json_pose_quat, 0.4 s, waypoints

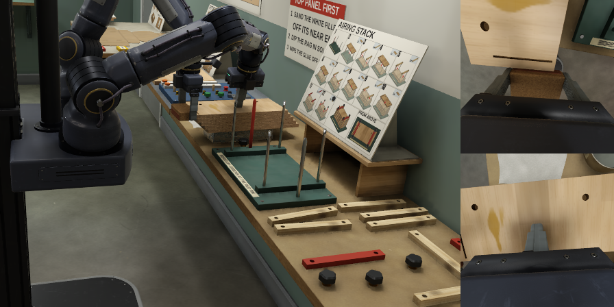R 544 101 120, -2 31 -95, 100 8 1, 0. L 364 61 111, 0 1 -100, 8 -100 -1, 89. Base. Camera -72 -1493 606, 33 87 -36, 94 -32 8
{"right": {"position": [0.544, 0.101, 0.120], "rotation": [0.114, -0.671, -0.724, -0.110], "gripper": 0.000}, "left": {"position": [0.364, 0.061, 0.111], "rotation": [0.003, -0.999, -0.041, 0.000], "gripper": 0.089}, "base": [0.000, 0.000, 0.000]}

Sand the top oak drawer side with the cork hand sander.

{"right": {"position": [0.543, 0.102, 0.114], "rotation": [0.114, -0.671, -0.725, -0.105]}, "left": {"position": [0.362, 0.098, 0.110], "rotation": [0.000, -0.999, -0.040, -0.002], "gripper": 0.079}}
